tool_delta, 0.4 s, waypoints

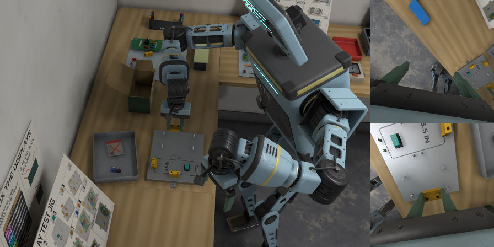R 23 1339 1307, 0 100 1, -100 0 9, 39. L 144 1124 831, 0 100 0, -53 0 85, 110. Base. Camera 1430, 3 71 70, 100 -5 0

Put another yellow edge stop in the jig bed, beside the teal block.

R588485513500500499490 L500500500 B500500500
